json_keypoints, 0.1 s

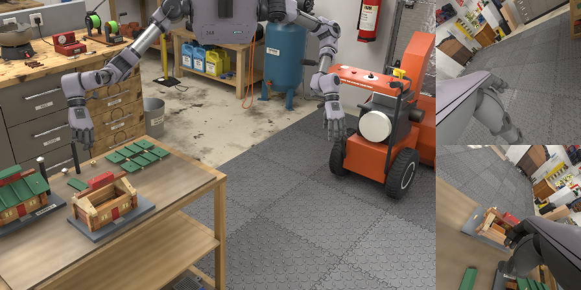R 547 -554 972, 1 -18 -98, 88 47 -8, 34, tips 15 22 125, 23 71 125, 5 71 125, -11 40 66, -27 38 59. L 303 443 849, 0 0 -100, -100 0 0, 96, tips 15 12 123, 26 -105 124, 5 -106 125, -16 -106 122, -40 -102 103. Base. Camera 1980 -160 1755, -87 6 -49, 7 100 -1
{"right": {"points": [546.6, -532.7, 1090.4, 523.8, -567.2, 974.5, 571.0, -541.6, 970.2], "thumb": [14.8, 22.4, 124.5], "index": [22.7, 71.3, 125.0], "middle": [5.0, 71.3, 125.3], "ring": [-11.3, 40.5, 65.6], "little": [-27.1, 37.7, 59.3]}, "left": {"points": [302.5, 443.4, 968.8, 244.7, 443.3, 848.7, 360.7, 443.4, 848.9], "thumb": [15.0, 12.0, 123.1], "index": [25.9, -105.4, 124.4], "middle": [5.0, -106.2, 125.3], "ring": [-16.1, -106.3, 121.7], "little": [-39.7, -102.0, 103.2]}, "base": [0.0, 0.0, 0.000]}

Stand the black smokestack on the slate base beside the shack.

{"right": {"points": [522.5, -550.7, 1081.9, 503.3, -582.0, 964.9, 545.6, -555.0, 961.5], "thumb": [15.3, 27.6, 124.0], "index": [22.7, 70.3, 124.9], "middle": [5.0, 68.6, 124.8], "ring": [-11.6, 40.8, 65.5], "little": [-27.4, 37.6, 58.6]}, "left": {"points": [302.3, 443.4, 968.8, 244.5, 443.3, 848.7, 360.5, 443.4, 848.9]}, "base": [0.0, 0.1, 0.000]}
